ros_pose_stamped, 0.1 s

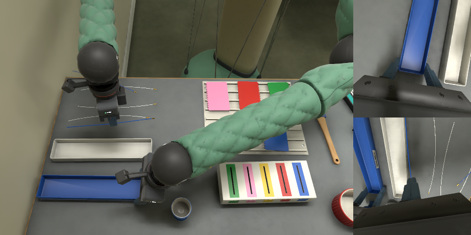R 858 107 931, 13 6 -99, -60 -79 -13, 0. L 936 274 868, 26 -33 -91, -78 -63 0, 60. Camera 1029 472 1590, -38 -31 -87, -64 77 1
right_pose: {position: {x: 0.8579, y: 0.1068, z: 0.9313}, orientation: {x: -0.944, y: 0.321, z: -0.049, w: 0.051}}
right_gripper: {position: 0.0000}
left_pose: {position: {x: 0.9365, y: 0.2742, z: 0.8677}, orientation: {x: 0.881, y: -0.420, z: 0.195, w: 0.095}}
left_gripper: {position: 0.0597}

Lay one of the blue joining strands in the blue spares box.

right_pose: {position: {x: 0.8921, y: 0.1204, z: 0.9370}, orientation: {x: -0.935, y: 0.342, z: -0.044, w: 0.081}}
right_gripper: {position: 0.0018}
left_pose: {position: {x: 0.9363, y: 0.2742, z: 0.8680}, orientation: {x: 0.881, y: -0.420, z: 0.195, w: 0.095}}
left_gripper: {position: 0.0566}
